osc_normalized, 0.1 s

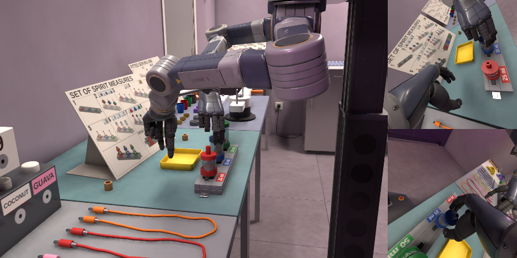R 300 78 108, 1 -1 -100, -31 95 -1, 52, tips 15 13 124, 24 80 125, 6 80 125, -10 40 66, -22 39 60. L 393 269 133, 0 0 -100, -50 87 0, 52, tips 15 -13 124, 23 -80 125, 6 -80 125, -10 -41 66, -22 -39 59. Base. Camera 98 1115 447, 24 -93 -28, -97 -24 -4

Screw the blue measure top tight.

[0.000, 0.000, 0.000, -0.004, -0.002, 0.242, -0.10, 0.000, 0.000, 0.000, 0.000, 0.000, 0.000, 0.000, 0.000, 0.000, 0.000, 0.000, 0.000, 0.000, 0.000, 0.000, 0.000, 0.000, 0.000, 0.000, 0.000, 0.000, -0.08, 0.000, 0.000, 0.000, 0.000, 0.000, 0.000, 0.000, 0.000, 0.000, 0.000, 0.000, 0.000, 0.000, 0.000, 0.000, 0.000, 0.000, 0.000]
